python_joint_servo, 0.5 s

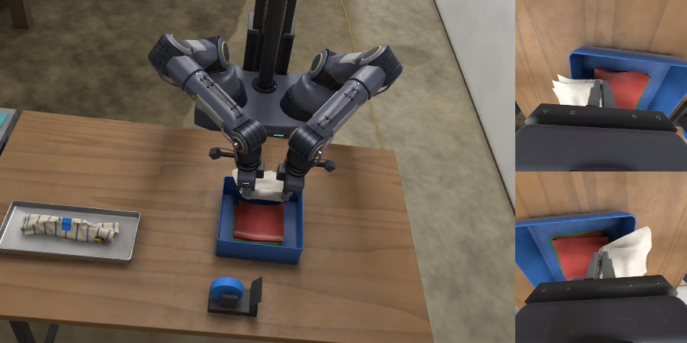R joints 4 55 43 75 -46 79 -44, 529 -45 99, -8 7 -99, -100 0 8, 5. L joints -1 49 28 77 -35 73 -52, 528 66 99, -8 -7 -99, 100 0 -8, 4. Torso joints 415. Base. Camera 1533 -121 1248, -68 7 -73, -3 99 12
right.servo_j([0.068, 0.953, 0.742, 1.308, -0.812, 1.372, -0.771])
right.gripper.move(0.005)
left.servo_j([-0.021, 0.852, 0.487, 1.338, -0.619, 1.276, -0.902])
left.gripper.move(0.004)
torso.move(0.415)
base.move(0.000, 0.000, 0.000)

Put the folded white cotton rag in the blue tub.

right.servo_j([0.046, 1.047, 0.712, 1.167, -0.825, 1.402, -0.841])
right.gripper.move(0.004)
left.servo_j([-0.028, 0.954, 0.468, 1.199, -0.629, 1.310, -0.956])
